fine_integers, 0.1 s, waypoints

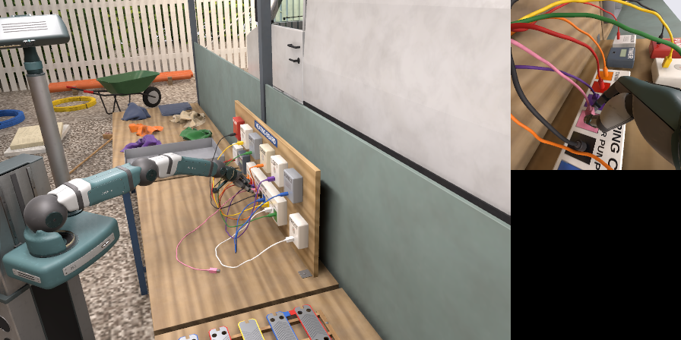R 329 813 127, 64 31 -70, -44 90 0, 4, tips 17 34 124, 16 59 126, 7 45 63. Base. Camera 1084 -702 964, -40 83 -40, 91 42 -4
32944,81335,12688,-5391,23007,2235,353,1692,3384,12433,1556,5940,12583,679,4533,6288,0,0,0

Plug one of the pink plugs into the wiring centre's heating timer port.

33669,81116,12681,-5449,22984,2280,0,1590,4232,12183,1727,4992,12272,672,4468,6334,-3,0,3
